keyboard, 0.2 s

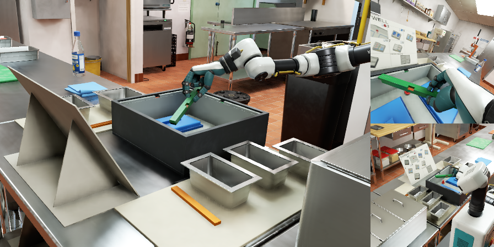R 36 336 1144, -35 91 -21, -91 -28 31, 10, tips 15 33 124, 23 56 125, 4 60 125, -10 43 56, -22 42 51. Base. Camera 1395, 2 35 94, 100 -4 0

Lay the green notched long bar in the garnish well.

> a1 f1 w7 e8 j2 x9 thumb 1 3 -2 middle -1 -1 -1
